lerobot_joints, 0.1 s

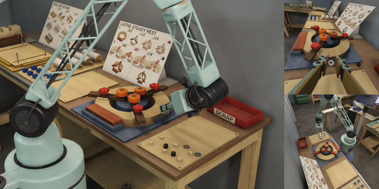R joints 139 32 123 47 71 21, -170 -478 96, 80 -22 -56, -26 -96 0, 24. Torso joints 10. Camera -1154 539 827, 67 -60 -43, -67 -74 -1
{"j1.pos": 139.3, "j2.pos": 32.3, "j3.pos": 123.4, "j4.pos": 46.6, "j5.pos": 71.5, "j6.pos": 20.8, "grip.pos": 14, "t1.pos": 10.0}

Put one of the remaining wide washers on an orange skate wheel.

{"j1.pos": 135.6, "j2.pos": 29.6, "j3.pos": 125.5, "j4.pos": 46.6, "j5.pos": 72.0, "j6.pos": 21.7, "grip.pos": 12, "t1.pos": 10.0}
